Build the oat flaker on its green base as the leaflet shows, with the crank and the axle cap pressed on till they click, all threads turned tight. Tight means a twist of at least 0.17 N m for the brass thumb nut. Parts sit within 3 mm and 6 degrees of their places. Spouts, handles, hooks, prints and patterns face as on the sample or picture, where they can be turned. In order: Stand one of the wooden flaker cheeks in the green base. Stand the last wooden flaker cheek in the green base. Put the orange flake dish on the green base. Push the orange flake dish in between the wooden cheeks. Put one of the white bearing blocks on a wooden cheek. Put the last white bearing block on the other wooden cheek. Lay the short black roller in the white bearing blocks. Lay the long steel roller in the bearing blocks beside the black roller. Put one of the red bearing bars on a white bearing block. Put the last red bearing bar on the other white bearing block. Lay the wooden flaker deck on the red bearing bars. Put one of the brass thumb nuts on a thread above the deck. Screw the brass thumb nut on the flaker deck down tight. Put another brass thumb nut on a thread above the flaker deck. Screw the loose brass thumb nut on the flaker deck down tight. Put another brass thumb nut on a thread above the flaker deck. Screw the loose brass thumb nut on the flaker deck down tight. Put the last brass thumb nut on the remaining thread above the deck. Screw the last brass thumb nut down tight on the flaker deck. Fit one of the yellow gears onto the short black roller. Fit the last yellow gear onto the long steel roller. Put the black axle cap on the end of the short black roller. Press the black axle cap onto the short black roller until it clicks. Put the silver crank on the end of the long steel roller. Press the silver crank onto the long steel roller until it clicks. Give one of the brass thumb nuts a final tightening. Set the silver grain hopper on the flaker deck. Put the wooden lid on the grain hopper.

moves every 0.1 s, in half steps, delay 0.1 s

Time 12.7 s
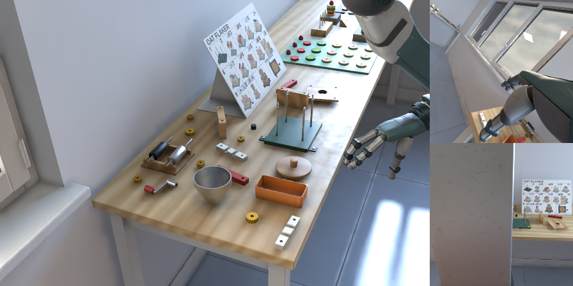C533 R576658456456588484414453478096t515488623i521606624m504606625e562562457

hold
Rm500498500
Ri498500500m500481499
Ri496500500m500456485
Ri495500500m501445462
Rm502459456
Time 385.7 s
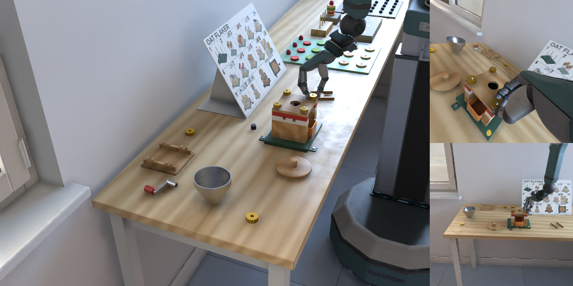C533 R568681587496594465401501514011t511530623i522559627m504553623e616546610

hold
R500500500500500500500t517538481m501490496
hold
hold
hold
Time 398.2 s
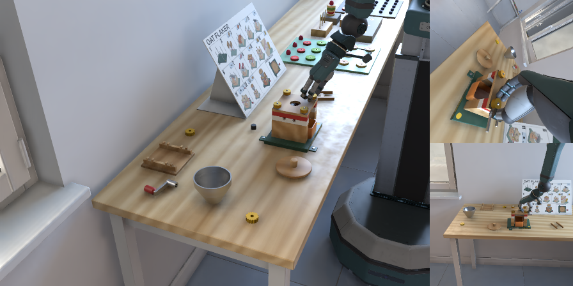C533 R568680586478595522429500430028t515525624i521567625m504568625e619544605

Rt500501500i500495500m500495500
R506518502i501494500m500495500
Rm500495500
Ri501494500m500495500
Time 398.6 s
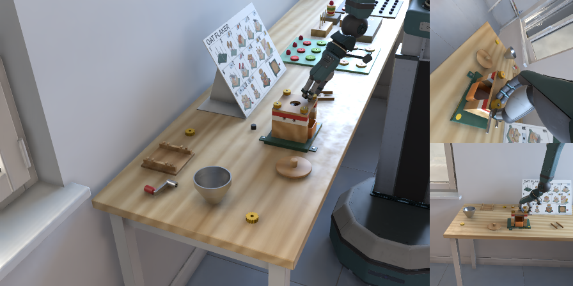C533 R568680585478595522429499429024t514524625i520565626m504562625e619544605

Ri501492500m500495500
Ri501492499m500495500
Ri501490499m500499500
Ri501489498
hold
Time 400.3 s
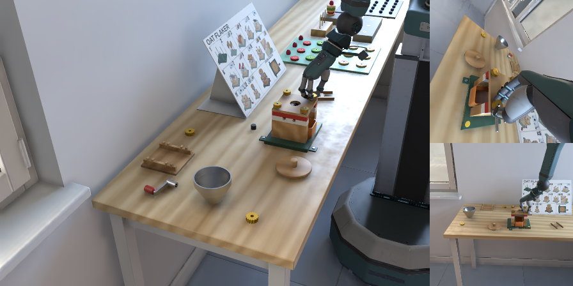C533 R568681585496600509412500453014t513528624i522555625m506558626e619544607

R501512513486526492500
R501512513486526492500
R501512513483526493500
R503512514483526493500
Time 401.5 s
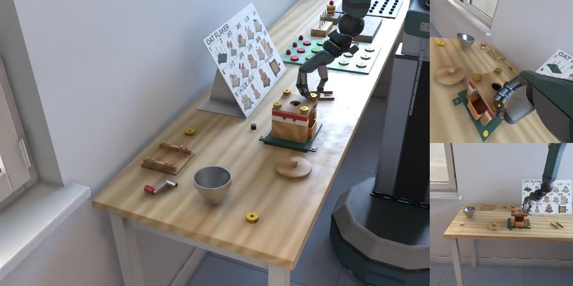C533 R568680586498596472400499505013t506529623i523555625m506559625e617545610

R508514512486518496500
R509514510493510497500
hold
hold
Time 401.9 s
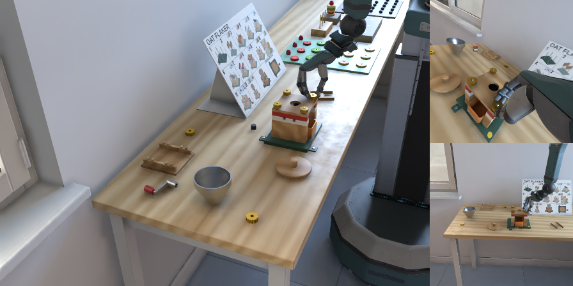C533 R568680587495593464401500514013t506529623i522556626m507558625e616546610

R499500502500500500500
hold
hold
hold
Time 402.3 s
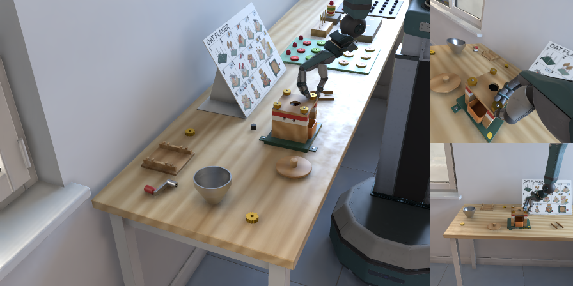C533 R567680587495593464401500514013t506529623i522556626m506557626e616546610

R500500500500500500500
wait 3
Rt513539483i497474486m499484492
Rt506520495i498487495m499492497
Rt500499500i500501500m500501500
Rt501498500i500502500m501502500
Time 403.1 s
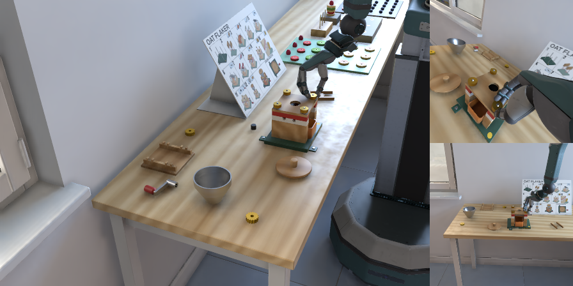C533 R567680587495593465401500514013t505529623i522556626m506557626e616546610

Rt501496500i500504500m501504500
Rt504492500i500513499m500511500
Rt508493501i500514499m499512500
Rt508499501i500508500m499511499
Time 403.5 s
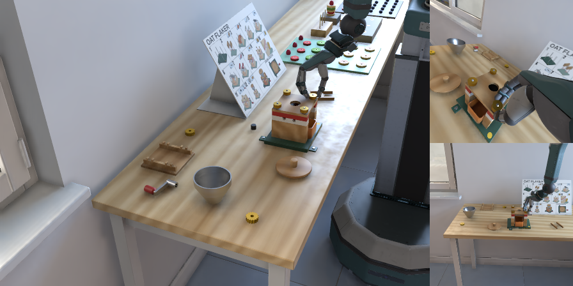C533 R567680587495593464401500514028t507522623i522565625m506565626e616546610

Rt505504501i499501500m498507499
Rt503505500m498502499
Rm499497500
R502504501508494497500m500496501
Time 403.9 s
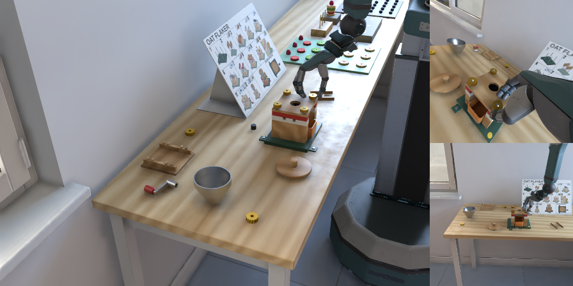C533 R567680587495593464401500514033t514523624i521569625m504573624e616546610

R506512502519480497500
R507514499525470498500t501502500m500498501
R507514494528466496500m499498501
R506514492529464499500t500501500
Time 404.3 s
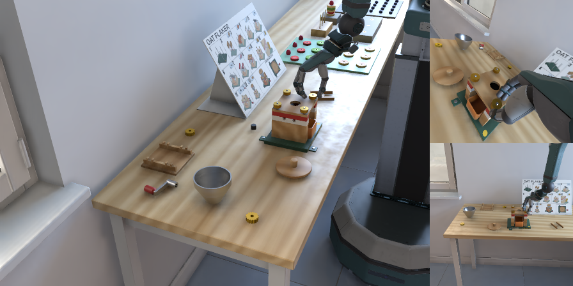C533 R568681587499597475400499501030t515524624i521569625m505570624e617545610

R505512489528462501500m499498501
R507512490527462503500m499499502
R507510488524462504500
R509510489524462506500
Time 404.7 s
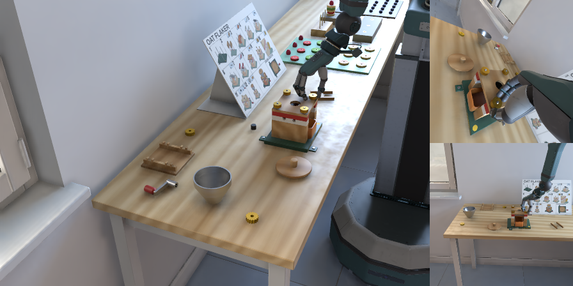C533 R568681587500600497404499471028t515525624i520569625m504566625e618544608

R507510488526460506500m500502502
R508512491525460508500i501499501
R509512493524462510500i502500501m501502500
R510514496523464512500
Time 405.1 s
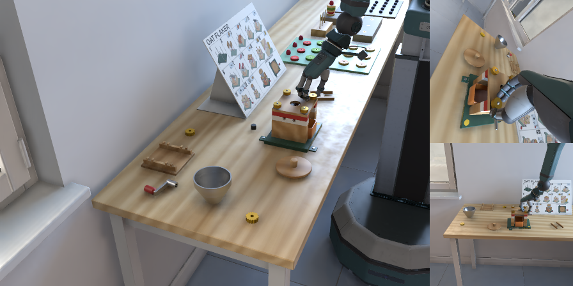C533 R568681586492599512414500448028t515525624i520568625m503568627e619544607

R510516496521466511500m500500499
R508516497517476507500m500500499
R507516499i503501501
hold
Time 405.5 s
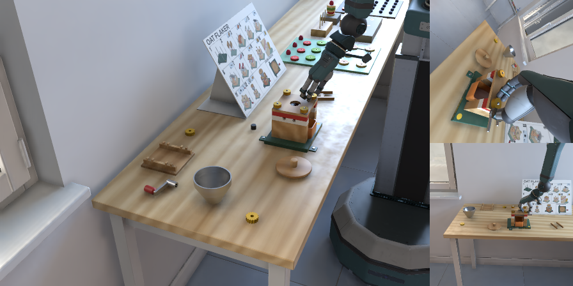C533 R568681586478595522428499431028t515525624i520568625m504569626e619545606

hold
R506516500504498495500i503502501
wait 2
R506516500503498497500i503503501
hold
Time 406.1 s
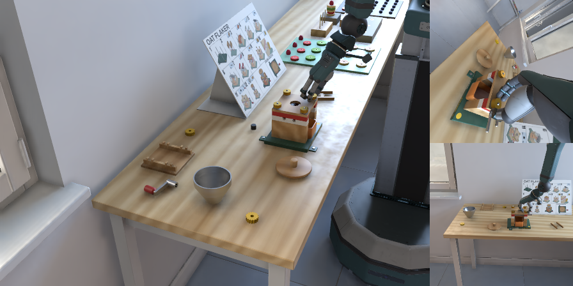C533 R568681586478595522429500430028t515525624i521567625m504569625e619544605

Rt500499500
Ri503504502
Rt500505500i502498501m500495500
R506518500t500505500i500497501
Rt501500500i500495500m500495500
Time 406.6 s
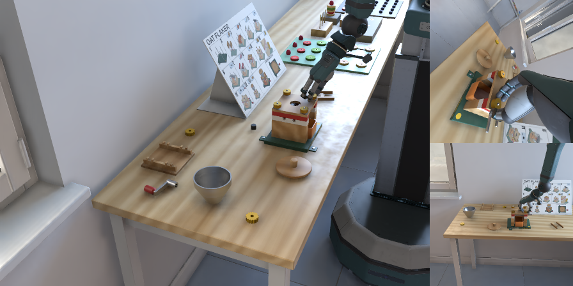C533 R568680585477595522429499430026t515525625i521567625m504567625e619545605

Rt500499500i500494500m500495500
Rt501500500i501493500m500495500
Rm500495500
Ri502492500m500495500
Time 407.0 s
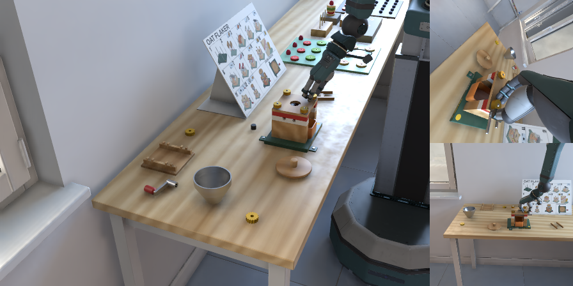C533 R568680585477595522429499429024t514524625i519565626m504560625e619545605

Ri502491499m500495500
Ri502490499m500495500
Ri501488498m500500499
Ri501488498
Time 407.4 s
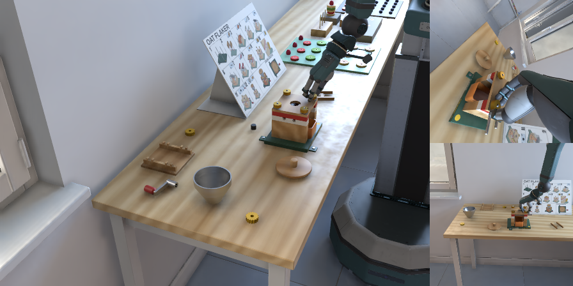C533 R568680585477595521429499429022t515523625i520562627m504556626e619544605

Rt501513497i500488496m500496498
Rt502529491i500478490m500490496
Rt504542483i499470485m501485494
R506520507503500493500t505543480i499471484m501484492
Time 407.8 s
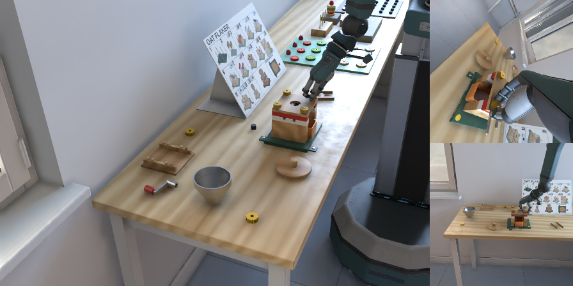C533 R568680585477595522429499429016t515525624i521557626m503556625e619545605

R506520507499508491500t505543480i498472485
R503520508494516489500
R500518511491520485500m505486493
R500518511489524485500
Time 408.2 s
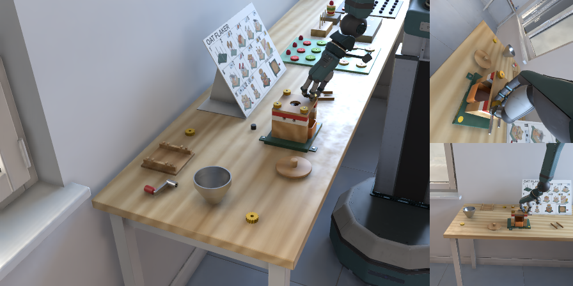C533 R568681585483597519424499435013t517528624i520556625m501555625e619544605

R500518511488526486500
R502516512488526486500
R502516512488526488500
R501516513487526490500
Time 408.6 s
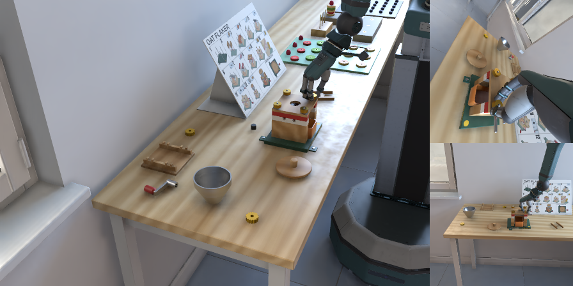C533 R568681585494599511414500449014t515527624i521555625m510558626e619544607

R503516514487526490500
R503514514487526490500
R503514514486526492500
R503514514486526492500
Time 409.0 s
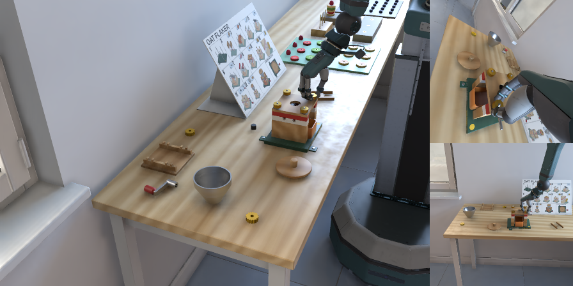C533 R568681585500600501406500466014t512528624i522555625m510559626e619544608

R502516516483526493500
R502516516483526493500
R504516517483526493500
R504516517483526493500
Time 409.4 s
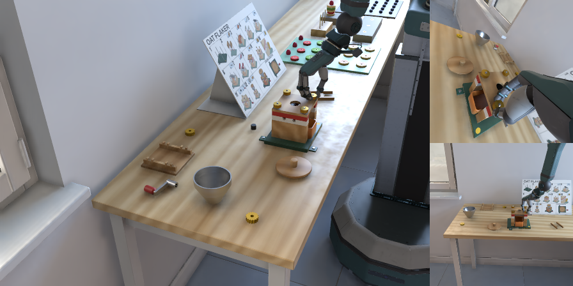C533 R568681585501599488401499483014t509528623i522554625m511560626e618545609

R505516519483526493500
R505516519483526495500
R505516519483526495500
R507516520481526494500
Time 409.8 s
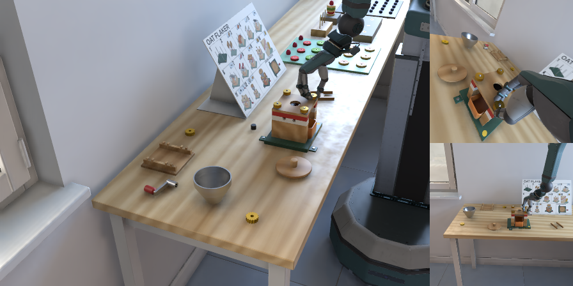C533 R568681585499597475400499500013t506529623i522554625m511560626e617545609

R507516520482524497500
R507516520486520496500
Rt514539482i497475486
R507516518498506495500
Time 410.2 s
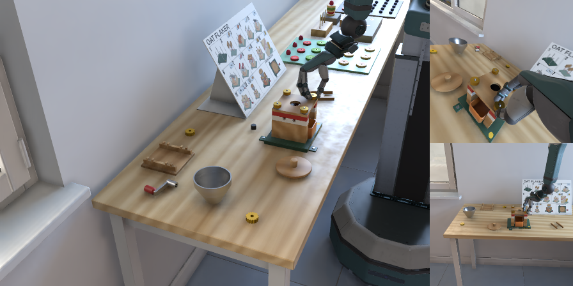C533 R568680585495594465401500513012t505529622i522554625m511560626e616546610

hold
hold
R498500506500500500500
hold
hold
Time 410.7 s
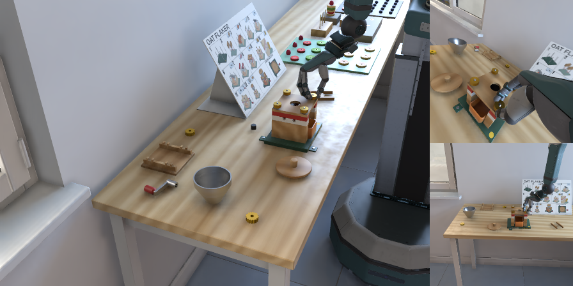C533 R568680585495594465401500513012t504530622i522553625m511560626e616546610

hold
R498500504500500500500
hold
hold
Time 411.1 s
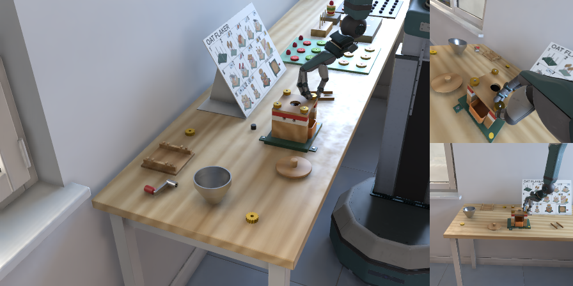C533 R568680585495593465401500513012t504529622i522552625m511560627e616546609

hold
Ri498484491m494480490
hold
R499500502500500500500
hold
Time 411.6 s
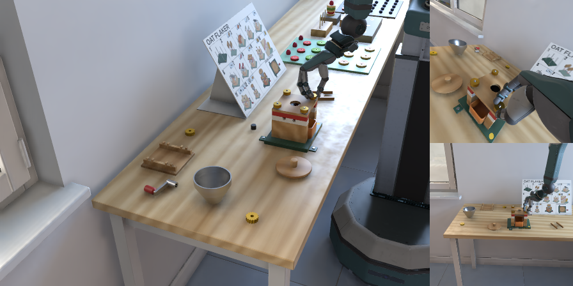C533 R568680585495593464401499513010t503529622i521548623m510560627e616546609

hold
hold
Rt512529490i499489494m495484492
Rt503509498i500497498m498496498
Rt501499500i501501500m501501500
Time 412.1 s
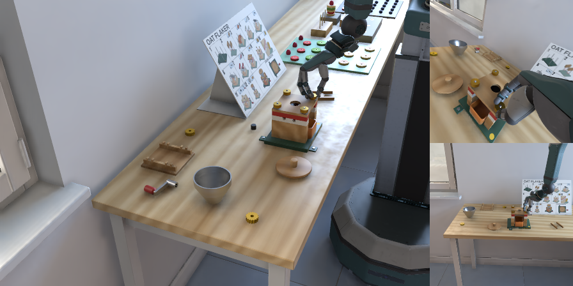C533 R568680585494593464401499513010t501529622i519548623m508560627e616546609

Rt502497500i501503500m502503500
Rt502496500i501508501m502506499
Rt508493501i501520502m499510498
Rt511495502i500524503m497507499
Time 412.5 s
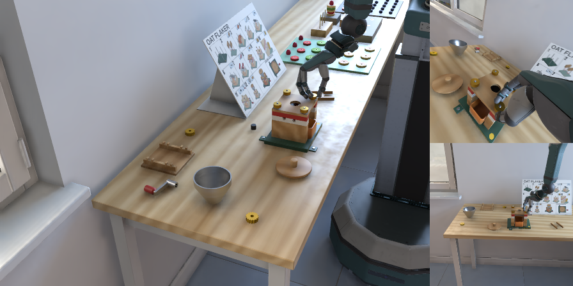C533 R568680585494593464401499513019t503525622i521552622m510565627e616546609

Rt509500502i500520502m496503499
Rt505503501i499505501m497499499
Ri500498500m497499499
Rt502502500i500495500m498499500
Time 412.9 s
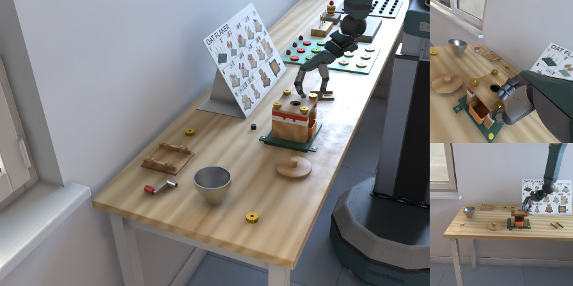C533 R568680585495593464401499513033t513523624i521572625m506569625e616546609

hold
hold
hold
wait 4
R505494509500504496500
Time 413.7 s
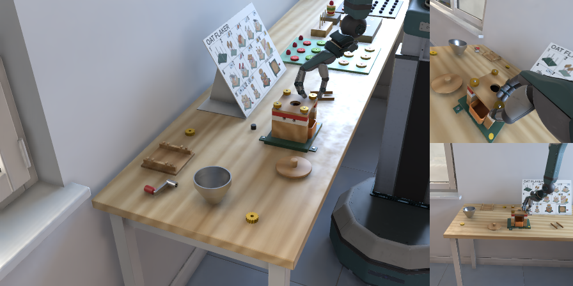C533 R568680585495593464401499513029t515524624i521568625m504569626e616546609

R507486518
R507478514501504498500
R502474505
R500484500
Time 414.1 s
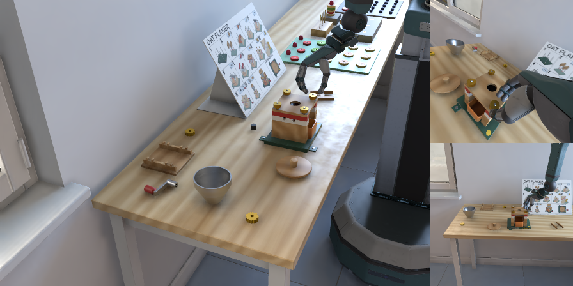C533 R569676588496593464401501515029t515524624i521568625m504569626e619543611

hold
R500500500
hold
Ri500501500
Rt500496501i499506502m500496498
Rt500485502i498518503m500483486
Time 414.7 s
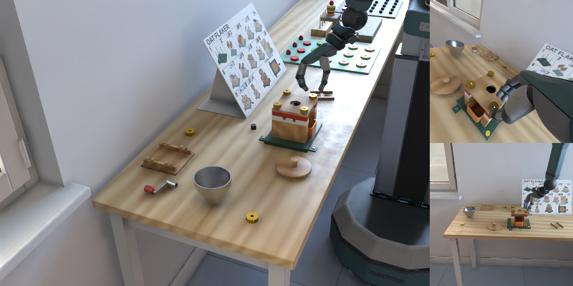C533 R569675588496593464401501515030t515524624i521569625m504569625e621541612

Rt500473501i496529501m501475467
Rt500469498i495529497m502482461
Rt500478497i496519496m502493466
Rm501498484
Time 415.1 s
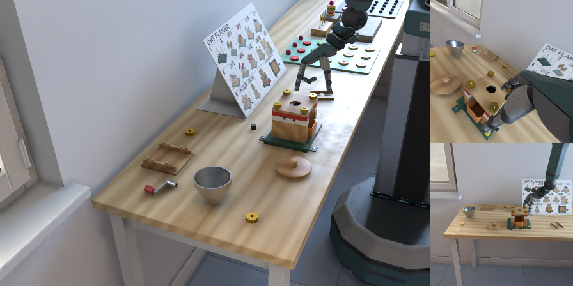C533 R569675588496593464401501515062t515495625i517601625m506544588e621541612

Rm500498493
Rm500500496
R497500501t500509501i500495501m500501497
R478500506500504500500t500517502i500489502
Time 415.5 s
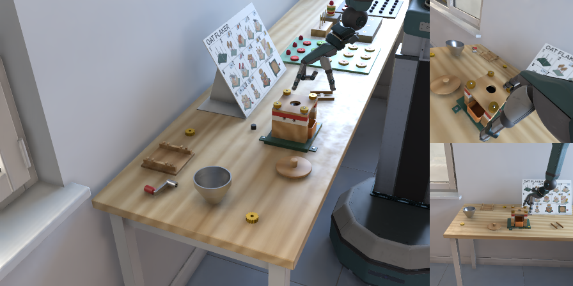C533 R569675588496593464401501515070t515489623i515605624m506543575e621541612

R455500514498508499500t500515501i500487501
R430498522498512499500t500512500i500487500
R413498531498516499500t500510500i500489500
R405498536496516498500t500512500i500488500
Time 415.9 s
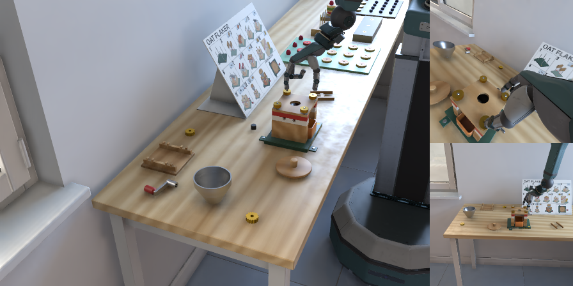C533 R557675591494593464402502522044t515507625i515589625m506544574e618543614

R404498538496516498500t500505500i500488500
R404496538497516501500t500503500i500495500
R414498535497514501500t500502500i500496500
R434498528497510501500
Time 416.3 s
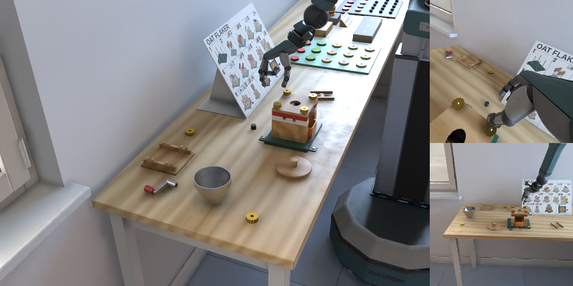C533 R537674598491592462406504533031t515515625i515578625m506544574e612548618

R455498520499506502500t500499500i500499500
R477498512499504502500t501506499i501493499m500500499
Rt500501500i500499500m499500500
Rt500507499i500494499m500500499
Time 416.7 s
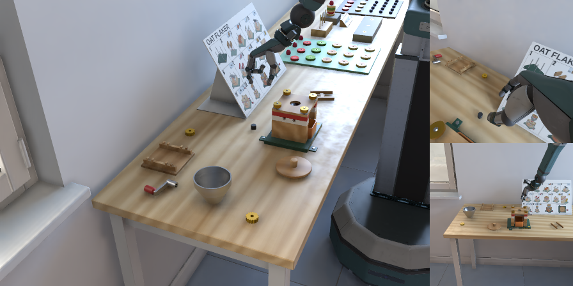C533 R528674602489592461407504537025t515518624i516573625m506544574e609552620

Rt500499500i499503500m500500501
R500500500t500499500
hold
hold
R499500502
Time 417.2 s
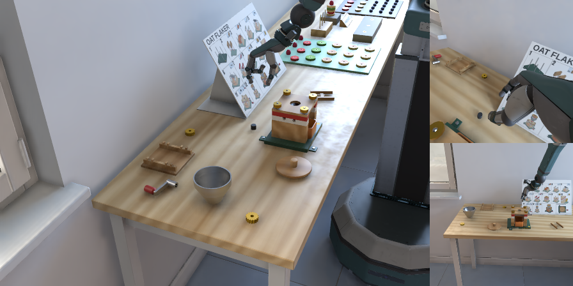C533 R528674602488592462407504537026t515518624i515575625m506544575e609552620

hold
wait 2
B503500499
B514500500
B529500500
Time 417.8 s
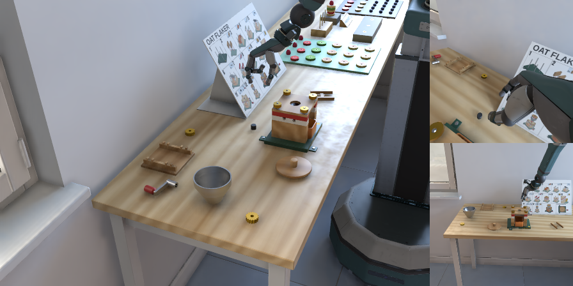C533 R528674601488591461407504537026t515518624i515575625m506544575e608552618

B543500500
B552500500
B557500501
B557500501
